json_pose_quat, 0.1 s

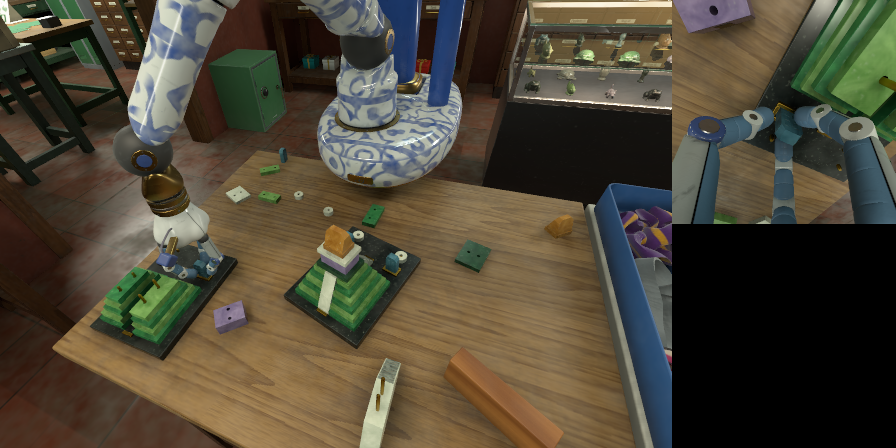R 522 -188 849, 4 0 -100, 1 -100 0, 23, tips 0 -20 146, 17 10 147, -17 10 146. Base. Camera 777 231 1318, -65 -31 -69, -37 93 -7
{"arm": {"position": [0.522, -0.188, 0.849], "rotation": [0.001, 1.000, 0.003, 0.020], "gripper": 0.023, "thumb": [0.000, -0.020, 0.146], "index": [0.017, 0.010, 0.147], "middle": [-0.017, 0.010, 0.146]}, "base": [0.000, 0.000, 0.000]}

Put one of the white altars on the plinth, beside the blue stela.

{"arm": {"position": [0.520, -0.189, 0.865], "gripper": 0.026, "thumb": [0.000, -0.022, 0.146], "index": [0.018, 0.011, 0.147], "middle": [-0.018, 0.010, 0.146]}}
